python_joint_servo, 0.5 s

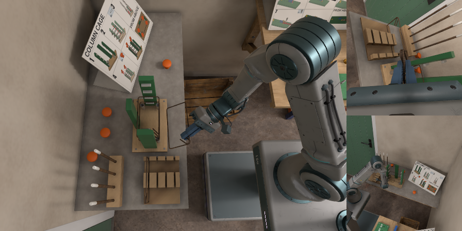R joints 48 40 -5 137 95 62 -59, 428 -159 204, 74 45 -50, 62 -15 77, 5. Torso joints 607. Base. Camera 491 33 1028, -2 -31 -95, -100 3 2
arm.servo_j([0.833, 0.699, -0.079, 2.389, 1.665, 1.088, -1.027])
arm.gripper.move(0.005)
torso.move(0.607)
base.move(0.000, 0.000, 0.000)

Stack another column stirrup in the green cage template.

arm.servo_j([0.969, 0.892, -0.029, 2.354, 1.811, 1.381, -1.493])
arm.gripper.move(0.000)
